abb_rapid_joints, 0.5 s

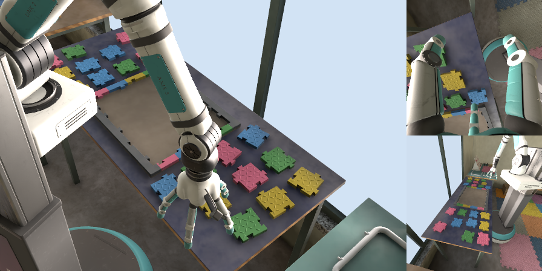R joints 83 33 121 3 26 -174, 143 -439 118, -1 -1 -100, 3 100 -1, 158, tips 0 -90 147, 85 -28 147, 53 73 147, -53 73 147, -85 -28 147. Torso joints 751. Base. Camera -356 -710 938, 63 34 -70, 50 -87 3
MoveAbsJ [83.3,32.6,120.9,2.9,25.8,-174.1], vmax, fine, tool0;
g_MoveTo 158.1;
Set_thumb [0.0,-89.8,146.7];
Set_index [85.5,-27.9,146.7];
Set_middle [52.8,72.8,146.7];
Set_ring [-52.8,72.8,146.7];
Set_little [-85.5,-27.9,146.7];
Set_torso [751.4];
Set_base [0.0,0.0,0.0];

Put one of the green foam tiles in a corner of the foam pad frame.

MoveAbsJ [83.2,31.5,121.1,2.9,26.6,-174.1], vmax, fine, tool0;
Set_torso [732.0];
